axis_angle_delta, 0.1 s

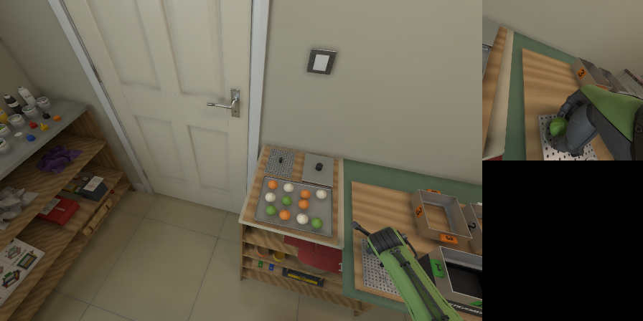R 390 -491 43, -1 0 -100, 46 -89 0, 33, tips 15 23 125, 24 71 126, 7 72 125, -10 41 60. Base. Camera 128 -10 821, 67 -8 -74, -11 -99 0

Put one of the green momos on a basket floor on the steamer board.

position: 0.0 0.0 -0.9; rotation: -0.02 -0.19 0.98 2.5; gripper: 1.9; thumb: 0.1 0.3 -0.1; index: 0.0 -0.2 -0.1; middle: 0.0 0.0 -0.1; ring: 0.0 0.0 0.0
base: 0.0 0.0 0.0
